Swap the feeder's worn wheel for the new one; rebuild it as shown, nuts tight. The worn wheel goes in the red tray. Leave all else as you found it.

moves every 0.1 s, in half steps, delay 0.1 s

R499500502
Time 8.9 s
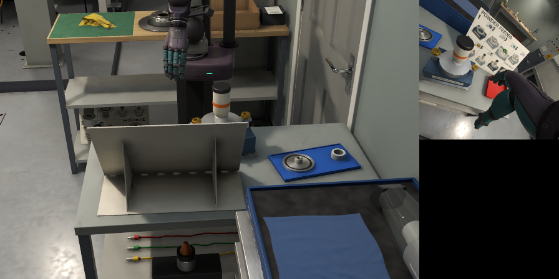C532 R478682648500600500491500400096t515488623i521606624m504606625r487607622l472604602e483600759

hold
Ri501500500r500489501l500498501
R498498501i502500500m501500500r500458494l502476507
Ri502500500m502500500r502437467l506446496
R498498501m502500500r503449447l507439468
Rr502477457l505461455
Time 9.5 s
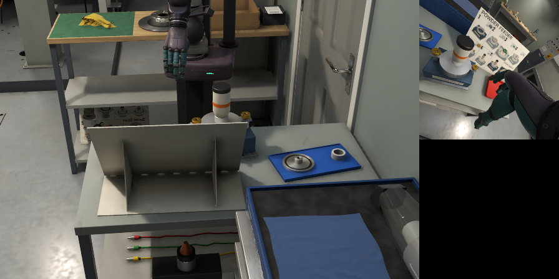C532 R478682648500600500491500400096t515488623i523605624m505606625r488562613l474577609e483600759

Rl501489465
Rr500500496l500500486
Rr500500498l501500496
Rr500500498l501500498 B499505500
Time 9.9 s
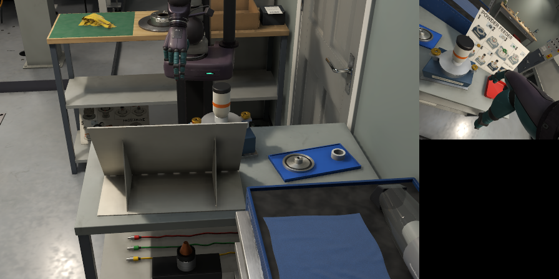C532 R478682648500600500491500400096t515488623i523606624m506606625r490539571l478538563e483600759

Rr500500498l501500498 B497518500
Rr500500498 B495534500
Rr500500498l500500499 B494543499
B494542499
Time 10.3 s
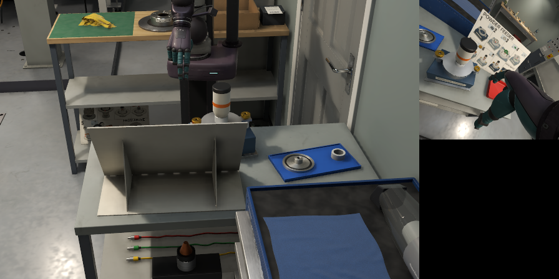C532 R484682649500600500491500400096t515488623i523606624m506606625r490539568l479538561e490600759

Rr500501499l500501499 B495530500
Rr500501499 B498514500
hold
hold
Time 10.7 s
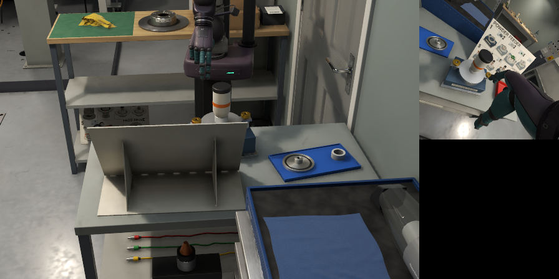C532 R499682650499600500491500400096t515488623i523606624m506606625r490540567l479539560e503600760

hold
hold
hold
hold
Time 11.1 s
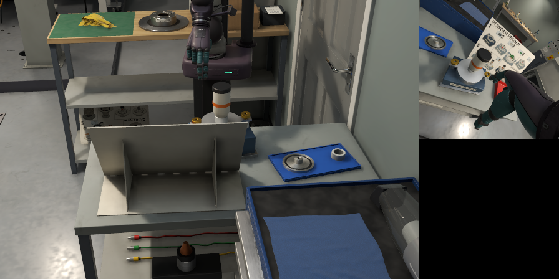C532 R497682649500600500491500400096t515488623i523606624m506606625r490540566l479539560e502600760

hold
R502486492t500506501i500491501m500493500
R508472477t500512501i500485501m500488500
R517450451500498500500t500513501m500488500
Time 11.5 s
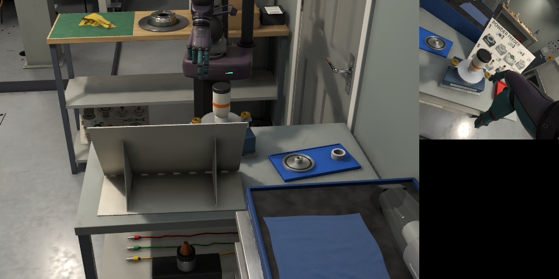C532 R497681649500600500491500400095t515491624i523600625m506602625r490540566l479539560e502600760

R526436426500496500500t500506500i501496500m500495500
R536436402500490500500t500505500i501499500m500495500
R542452387500484500500t500515500i500492500m500493499r500500499l500500499
R545484382500478500500t500502500i500499500m500497500l500500499
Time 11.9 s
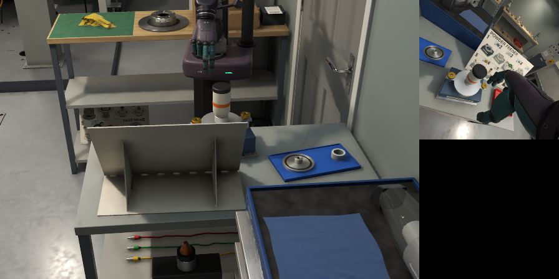C532 R502671635500600500494500400074t515502624i524591625m506592625r490540566l479539560e503600752

R544510387500474500500i500501500l501500500
R534526416498480499500l500500501
R520528447
R508520477498496499500
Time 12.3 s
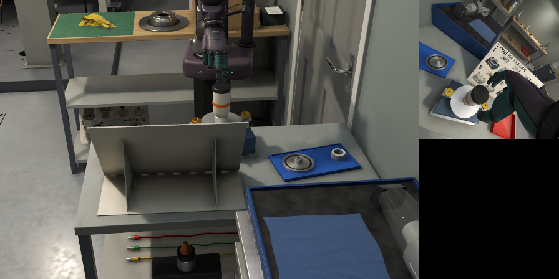C532 R509672617499600501507501400071t515504624i524590625m506590625r490540566l479539560e503604733

R504512491
hold
hold
hold
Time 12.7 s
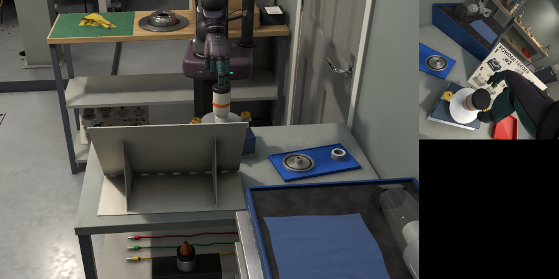C532 R510675615499600501508501400072t515503624i524590625m506590625r490540566l478539560e503605729

hold
hold
hold
R497498503
R497496505
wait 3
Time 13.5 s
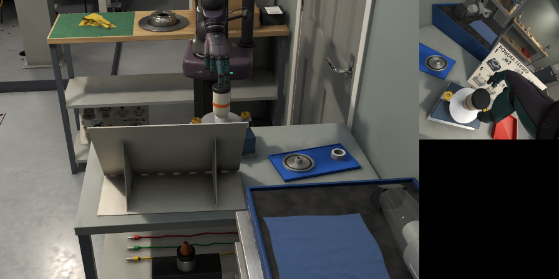C532 R510674615500600500508500400072t515503624i524590625m506590625r490540566l478539560e503605729

R498500501
hold
R498504501
R498512501
R499522502
R499532502
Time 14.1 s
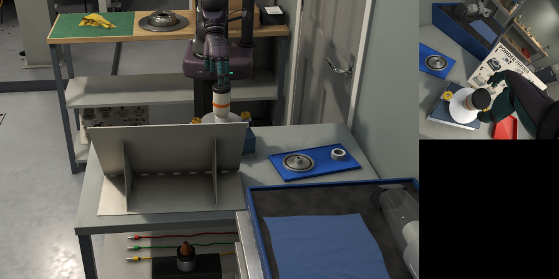C532 R510676615500600500508500400072t515503624i524590625m506590625r490540566l478539560e503605729

R499538502
R498540501
R498536501
R497532503
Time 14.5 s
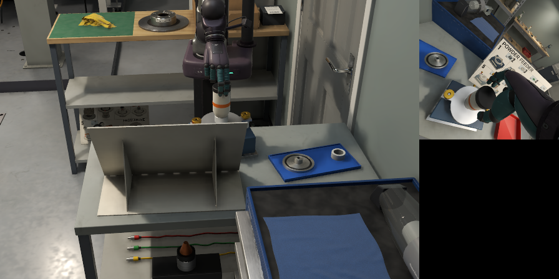C532 R510682615500600501508501400072t515503624i524590625m506590625r490540566l478539560e503606727

R499524504
R499514504
hold
hold
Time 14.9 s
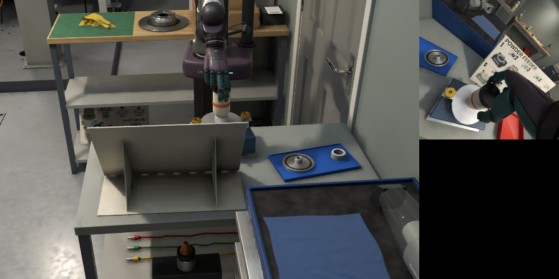C532 R510686615500600501508501400072t515503624i524590625m506590625r490540566l478539560e503606726

hold
Rt500506500i500495500m500495500
hold
Ri500495500m500495500
Rt500505500i500495500m500495500
Rt500505500i500495500m500495500
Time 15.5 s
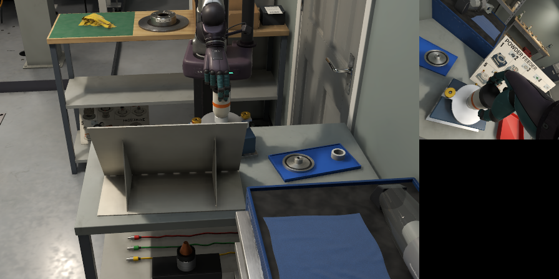C532 R510686615500600501508501400062t515508624i524585625m506586625r490540566l478539560e503606726

Ri500495500m500495500
Rt500504500i500495500m500495500
Rt500504500i500495500m500495500
Rt500505500i500497500m500497500
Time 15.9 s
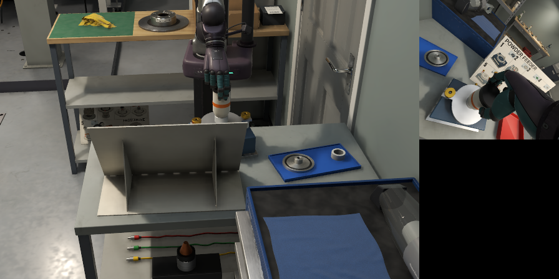C532 R510686615500600500508500400051t515513624i524579626m506579626r490540566l478539560e503606726

Rt501519498i499491499m500492498r500501498l501500498
Rt502532493i498485498m500486496r500500497
Rt503535491i498482497m500483495r500500497l501500497
R498492501t503536489i498480496m500481494r500500497l501500497
R498482501r500500497
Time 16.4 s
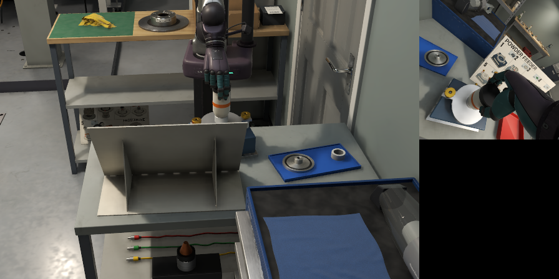C532 R510686615500600501508501400048t515516625i524579626m506579625r490540563l479539557e503606726

R498468501r500500497l501500498
R498454501r500500497l500500498
R499448504
R499454502i498479496r500501497l500500498
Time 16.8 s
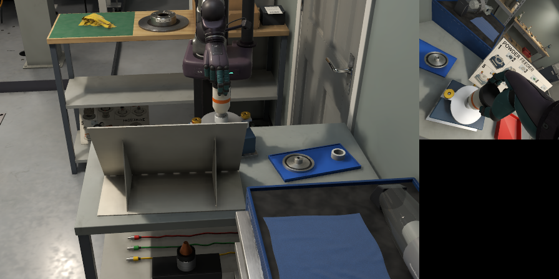C532 R510681615499600500508500400048t515516624i524579626m506579625r490540559l479539554e503606727

R513458499500498500500
R536468495
R571480490498496499500i497480496r499501499l500501499
R602492483500494500500
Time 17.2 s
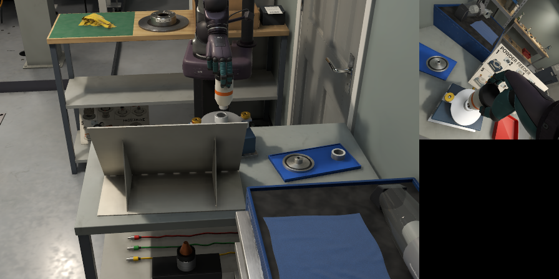C532 R513675614500600500509500400048t515516624i525578626m506578625r490541557l479539553e504605728

R621498480500490500500
R630502478500490500500t503536490r500502499l500501499
R632508479499490498500
R632514479499490498500
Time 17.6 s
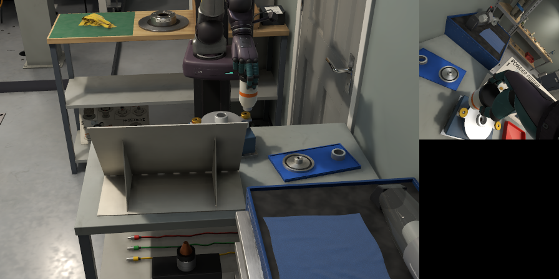C532 R534675610499600500514501401048t515516624i524578626m506578625r490542556l478541552e509607724

R632520479500488500500
R630526478500488500500
R627532480500488500500
R625540479499486498500
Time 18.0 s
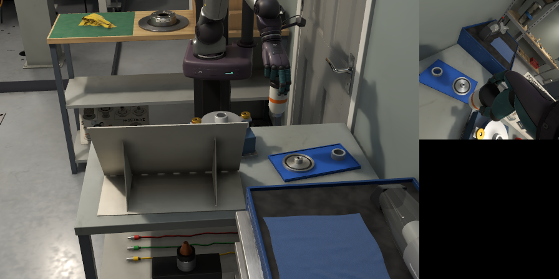C532 R557679606499600501520501402048t515516624i524578626m506578625r490543556l478541551e517612716

R621550480498484499500
R617560481498480499500
R612566482500478500500
R612568482501478498500
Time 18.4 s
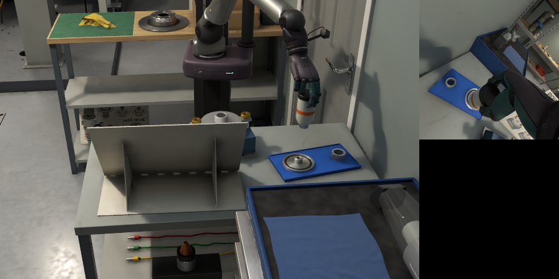C532 R578688602499600500530501405048t515516624i524578626m506578625r490543556l478541551e526620707

R610566481499480498500
R608564483499484498500
R594554487498490499500
R570540492
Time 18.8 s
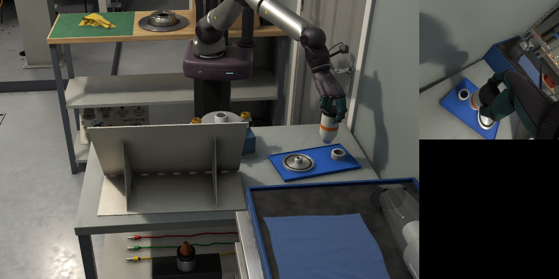C532 R597700598500600501541501409048t515516624i524578626m506578625r490543556l478541551e535633698

R543524495
hold
hold
hold
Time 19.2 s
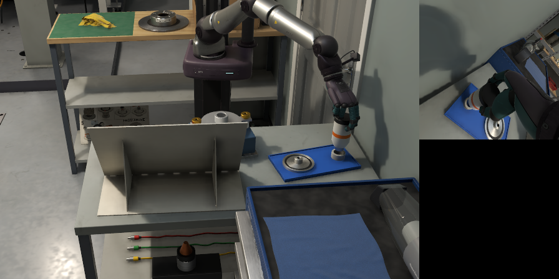C532 R604705597499600500542500409048t515516624i524578626m506578625r490543556l478541551e541641695

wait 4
R498504506
R498512506501500498500
R498518506
R499518504
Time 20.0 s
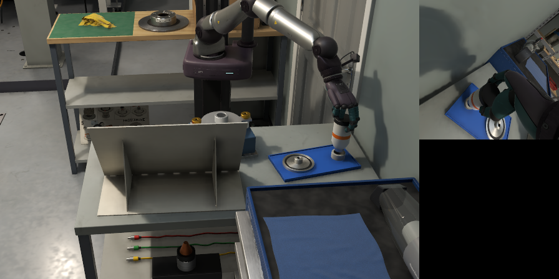C532 R605706598500600500542500409048t515516624i524578626m506578625r490543556l478541551e541641695

R497520503
R497520503
R497518503
R497514503
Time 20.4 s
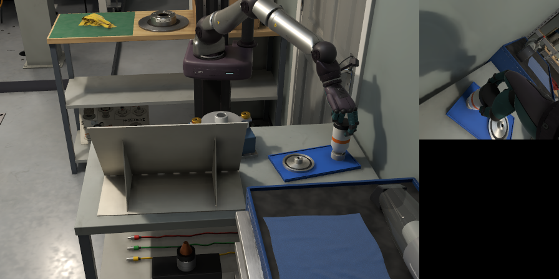C532 R604710598500600500542500409048t515516624i524578626m506578625r490543556l478541551e541642694

R497508503
Rt504536490l500501500
hold
R499498502
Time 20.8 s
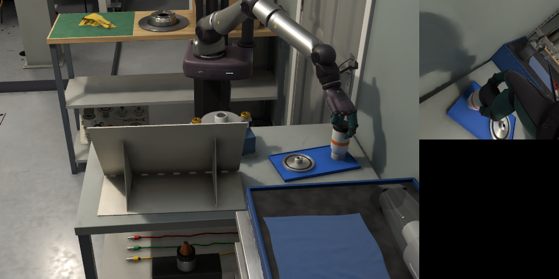C532 R604712598500600500542500409048t515516624i524578626m506578625r490543556l478542551e542642694

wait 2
R499500504t503528493i498485497m500486496
Rt501510499i499495499m500495499
Rt500499500i500501500m500501500
Rt500497500i500503500m500503500
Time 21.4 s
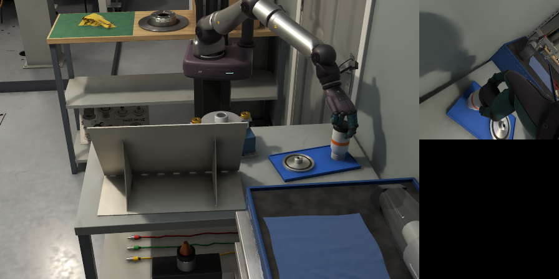C532 R604712598500600500542500409049t515515624i524579625m506578625r490543556l478542551e542642694

R498500501t500496500i500505500m500505500
Rt500491500i500509500m500509500r500498504l501498502
Rt500494500i500505500m500507500r500499503l500499503
Rt500498500i500501500m500501500r500498507l500499504
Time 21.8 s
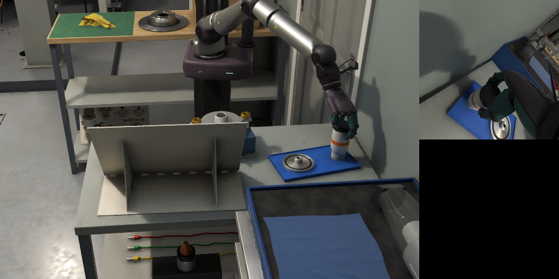C532 R605712598500600500542500409060t515510624i524585626m506584625r490543557l478542552e542642694

Rr500500504l500499503
Rr500500504l501498504
Rt500501500r500500502
Rr500500502l501499503
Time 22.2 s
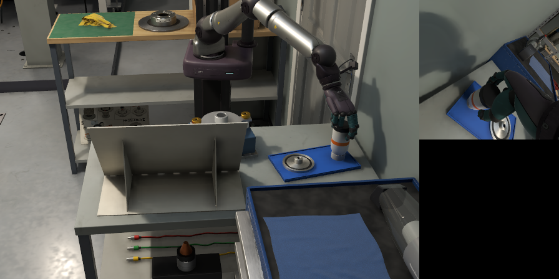C532 R604712598500600500542500409063t515507624i524586626m506586625r490541563l478539556e542642694

R497494503r500500502
R499482504r500500502
R499468504r500499501l500501501
R499452502
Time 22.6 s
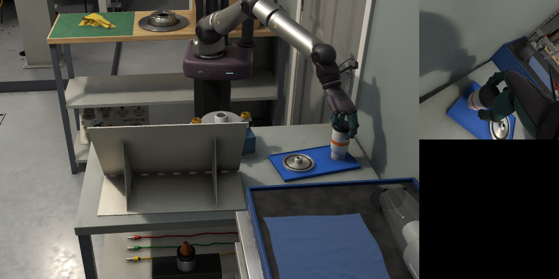C532 R604711598500600500542500409063t515508624i524586626m506586625r490541566l479538559e542642694

R497444503
R489444503500506500500
R478452507500512500500
R457458514500528500500
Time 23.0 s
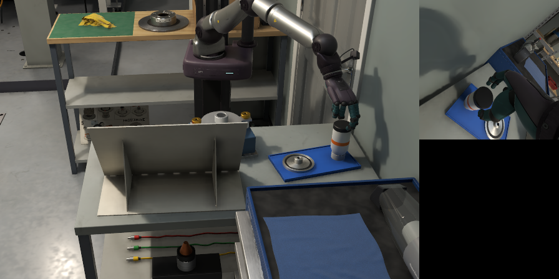C532 R604703598500600500540500408063t515508624i524586626m506586625r490540566l478539560e541640695

R434462522500546500500
R410462528500562500500
R394462532500574500500
R384464534499580502500
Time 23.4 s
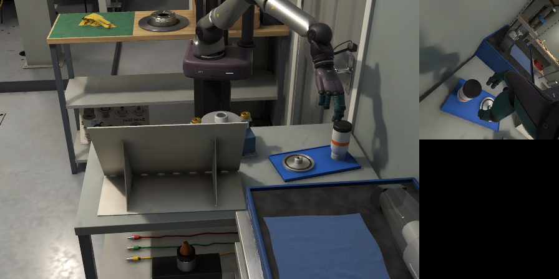C532 R593696601501600500514500401063t515508624i524586626m506586625r490540566l478539560e541632703

R381468535499582502500
R379474535499582502500
R379480535501582502500
R379488535501582502500
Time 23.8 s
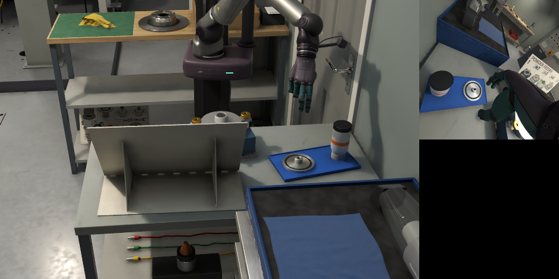C532 R573691607501600500467500406063t515508624i524586626m506586625r490540566l478539560e542624713

R381494537501584502500
R381504537499584502500
R383510538499584502500
R385522536502582501500
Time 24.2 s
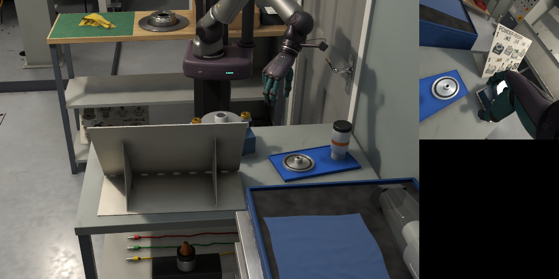C532 R553691613501600499426500432063t515508624i524586626m506586625r490540566l478539560e544622717

R392532534502580501500
R408544530502576501500
R427546524501568502500
R452538516501548502500
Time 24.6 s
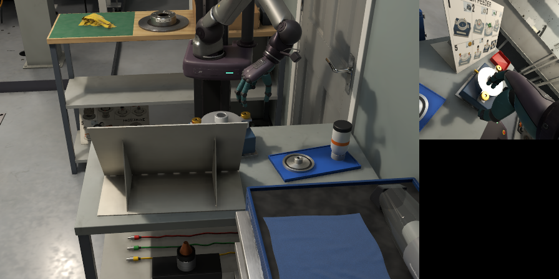C532 R536697618501600500404501473063t515508624i524586626m506586625r490540566l478539560e544624714

R470528511502530501500
R483518508500514500500
R490510506500508500500
R493506504
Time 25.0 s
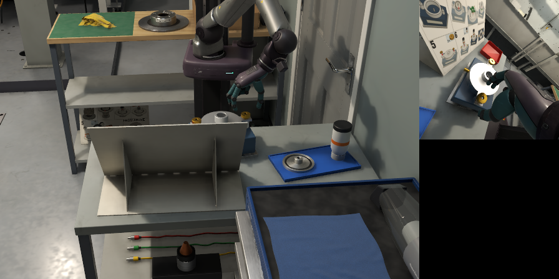C532 R531702619500600500400500491063t515508624i524586626m506586625r490540566l478539560e546628710

hold
hold
hold
hold
R498510501t500511500i499489500m500489500
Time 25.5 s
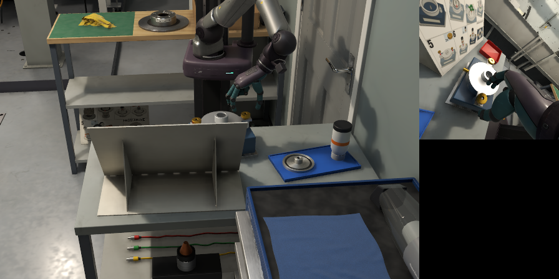C532 R530702620500600500400500492063t515508624i524586626m506586625r490540566l478539560e546629710

R498524501t500509500i499496500m500496500l500500499
R498534501t500503500i500497500m500497500l501500500
R498534501t500503500i500496500m500496500
R499522502t500508499i500494499m500494499l501500500
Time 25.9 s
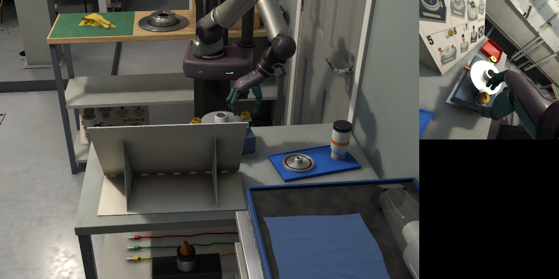C532 R530706619500600500400500492050t515515624i524580626m506580625r490540566l479539559e546630709

Rt501522496i499488498m500489497r500500497l500500497
R499502502t500504500i500497500m500497500r499500500l500499500
Rt500494501i500502501m500502501r500500501l500500501
Rt499490502
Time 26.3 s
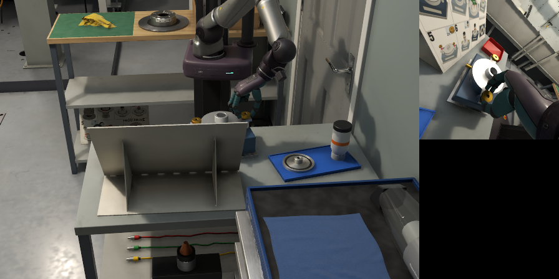C532 R530709619500600500400500492031t516526624i523571625m506572624r490540565l479539559e547630709

hold
Rt500498500
R497498503t500508500i500494500m500495500
R495498503
Ri500494500m500495500
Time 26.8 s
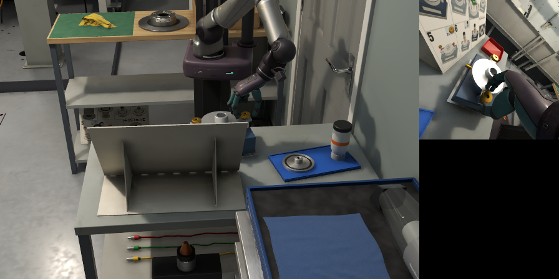C532 R530709619500600500400500492039t515519625i523574626m506574625r490540566l479539560e547630709

Rt500506500i500494500m500495500
R498498501500496500500t500501499i500494500m500495500
R498498501500488500500i500494500m500495500
R498498501500472500500m500495500
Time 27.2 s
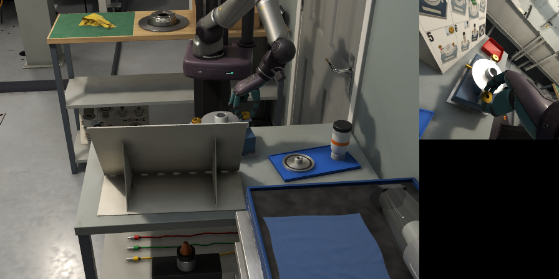C532 R530709619500600500400500491026t515525625i523566626m506567625r490540566l479539560e547630709

R497498503500452500500i500499500m500495500
R499498504500434500500i500497499m500499500
R499498504500424500500t500511498i500494498m500498498r500500499l500500499
R499498502499420498500t501519496i499490497m500495497r500500497l500500497
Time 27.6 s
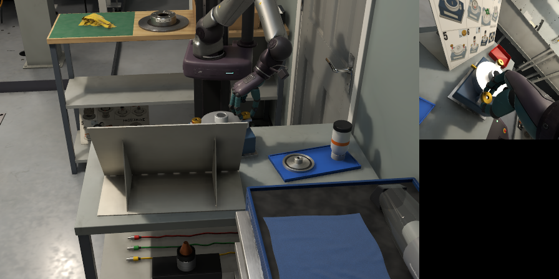C532 R529709619500600501405500468025t516523624i524564626m506563626r490540566l479539560e545625713

R499498502499418498500t501522494i498488496m500492496l501500497
R497496503498416499500t501521494i498487496m500492497r500500497
R497498503500416500500r500500497l501501498
R497498503500416500500l500500498
